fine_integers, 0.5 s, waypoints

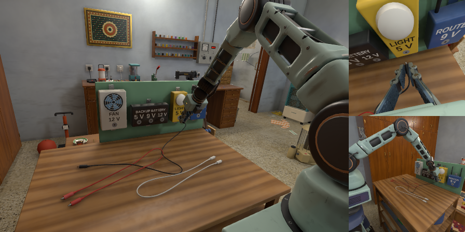R 761 -147 125, 61 0 -79, 1 -100 0, 12. Base. Camera -43 327 470, 84 -43 -33, -44 -90 6
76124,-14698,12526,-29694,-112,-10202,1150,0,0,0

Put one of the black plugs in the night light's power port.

78601,-15452,12987,-29929,39,-9767,27,-10,22,0
